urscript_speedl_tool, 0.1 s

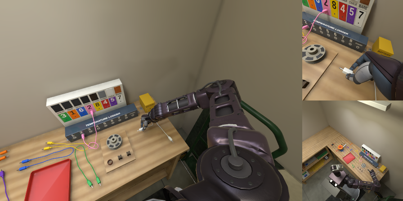R -49 633 388, -25 90 -35, -39 24 89, 3, tips 14 28 104, 14 49 106, 6 38 53, -9 36 47, -18 35 43. Base. Head -37 46. Camera 723, 0 72 69, 100 0 0

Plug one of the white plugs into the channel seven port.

speedl(in_tool([0.067, 0.039, 0.019, -0.27, 0.21, 0.96]), a=5)
rq_move(255)
set_thumb([0.000, 0.020, 0.000])
set_index([0.008, -0.020, -0.010])
set_middle([0.000, 0.000, 0.000])
set_ring([0.000, 0.000, 0.000])
set_little([0.000, 0.000, 0.000])
set_base([0.000, 0.000, 0.00])
set_head([0.00, 0.00])
